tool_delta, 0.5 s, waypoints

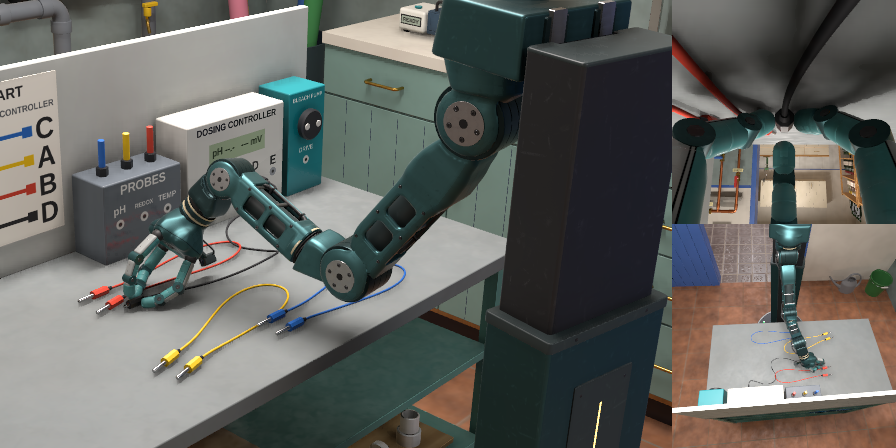R -288 830 1639, -50 68 -54, 41 -36 -84, 20, tips 0 -17 151, 15 9 152, -17 10 153. Base. Camera 849, 2 39 92, 100 -4 0

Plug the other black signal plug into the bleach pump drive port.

R493504492500501501483t500507498i490494496m511494495 B500500500
